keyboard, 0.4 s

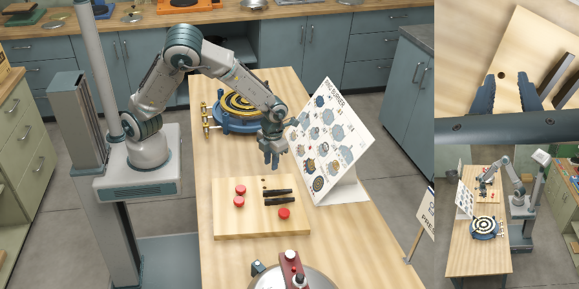R 148 822 962, 0 100 1, 53 0 -85, 28. Base. Camera 922, -3 60 80, 100 5 0

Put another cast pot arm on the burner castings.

> a5 f11 s69 e25
